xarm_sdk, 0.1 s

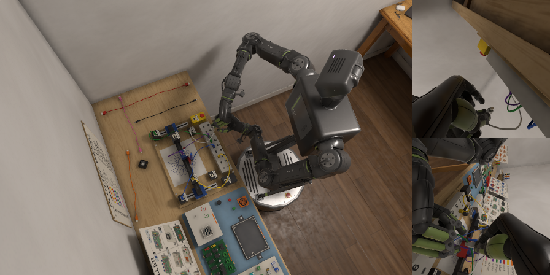R 453 -97 162, 69 19 -70, -20 98 7, 0, tips 13 42 126, 17 51 125, 6 45 65, -10 42 58, -22 41 52. L 433 -106 118, 80 36 48, -40 92 -3, 10, tips 15 -29 125, 15 -64 125, 6 -44 74, -10 -40 66, -21 -39 59. Base. Camera 627 468 1424, -9 -37 -92, -99 17 3
right.set_servo_cartesian([452.8, -96.9, 161.9, 174.1, 45.3, -172.7])
right.set_gripper_position(0)
right.move_thumb(13.4, 41.6, 125.7)
right.move_index(16.7, 50.7, 125.3)
right.move_middle(6.2, 44.8, 64.8)
right.move_ring(-9.6, 42.4, 57.8)
right.move_little(-21.5, 40.7, 52.2)
left.set_servo_cartesian([432.6, -106.4, 118.1, -4.2, 61.5, 19.6])
left.set_gripper_position(85)
left.move_thumb(14.9, -29.3, 124.7)
left.move_index(15.3, -64.1, 125.3)
left.move_middle(6.4, -43.5, 74.2)
left.move_ring(-9.6, -40.0, 66.0)
left.move_little(-21.1, -38.9, 59.2)
base.move(0.0, 0.0, 0.0)

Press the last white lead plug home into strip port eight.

right.set_servo_cartesian([452.7, -97.1, 161.9, 174.2, 45.3, -172.6])
right.move_thumb(15.5, 54.2, 121.7)
right.move_index(18.0, 41.9, 122.6)
right.move_middle(6.2, 44.3, 65.2)
right.move_ring(-9.7, 42.5, 57.7)
right.move_little(-21.3, 40.7, 52.0)
left.set_servo_cartesian([442.9, -101.2, 125.0, -3.2, 61.8, 20.5])
left.move_thumb(14.9, -29.4, 124.7)
left.move_index(14.6, -64.4, 125.4)
left.move_middle(6.3, -43.4, 73.5)
left.move_ring(-9.7, -40.3, 65.7)
left.move_little(-20.8, -38.9, 59.0)
base.move(0.1, -0.1, 0.0)
